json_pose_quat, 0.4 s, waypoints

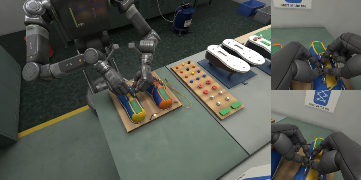R 573 39 101, 31 43 -85, 95 -6 32, 4, tips 15 33 125, 15 61 126, 7 43 74, -10 40 66, -21 39 59. L 576 63 90, 13 -68 -72, -99 -6 -12, 0, tips 15 -39 124, 17 -55 126, 7 -44 67, -10 -41 60, -22 -41 54. Base. Camera 934 -85 604, -56 24 -80, 44 90 -4
{"right": {"position": [0.573, 0.039, 0.101], "rotation": [0.042, -0.673, -0.686, -0.274], "gripper": 0.004, "thumb": [0.015, 0.033, 0.125], "index": [0.015, 0.061, 0.126], "middle": [0.007, 0.043, 0.074], "ring": [-0.010, 0.040, 0.066], "little": [-0.021, 0.039, 0.059]}, "left": {"position": [0.576, 0.063, 0.090], "rotation": [0.211, 0.660, -0.653, 0.307], "gripper": 0.000, "thumb": [0.015, -0.039, 0.124], "index": [0.017, -0.055, 0.126], "middle": [0.007, -0.044, 0.067], "ring": [-0.010, -0.041, 0.060], "little": [-0.022, -0.041, 0.054]}, "base": [0.000, 0.000, 0.000]}

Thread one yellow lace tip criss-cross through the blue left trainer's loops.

{"right": {"rotation": [0.041, -0.674, -0.685, -0.274], "gripper": 0.000, "thumb": [0.016, 0.041, 0.124], "index": [0.017, 0.052, 0.125], "middle": [0.007, 0.043, 0.073], "little": [-0.021, 0.039, 0.058]}, "left": {"position": [0.576, 0.062, 0.090], "thumb": [0.016, -0.043, 0.123], "index": [0.017, -0.050, 0.124], "middle": [0.007, -0.044, 0.068], "ring": [-0.010, -0.041, 0.059], "little": [-0.021, -0.040, 0.054]}, "base": [0.000, 0.001, 0.000]}
